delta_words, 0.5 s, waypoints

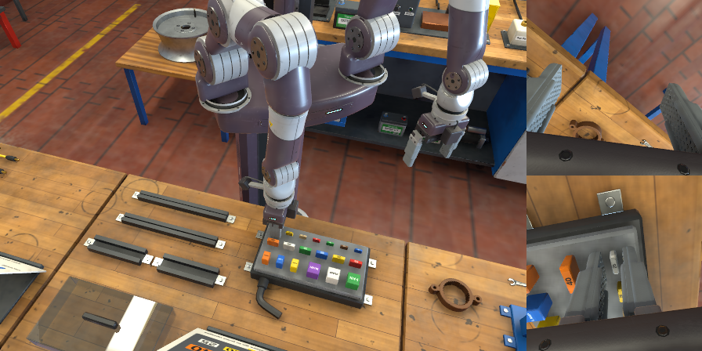R 37 794 532, 0 100 0, 29 0 96, 18. L 404 639 642, 0 100 0, 96 0 29, 94. Base. Camera 855, 0 74 67, 100 0 0

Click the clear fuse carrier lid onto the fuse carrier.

R left 2 up 34 near 1 tipaway 0 open 6 L right 0 tipaway 0 B500500500
